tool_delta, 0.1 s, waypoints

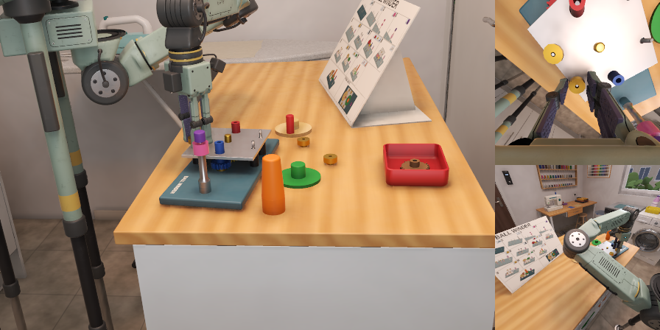R -131 395 1083, 0 100 0, 65 0 -76, 33. Base. Camera 473, -3 40 92, 100 6 0

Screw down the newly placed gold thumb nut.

R500500500500500495486 B500500500
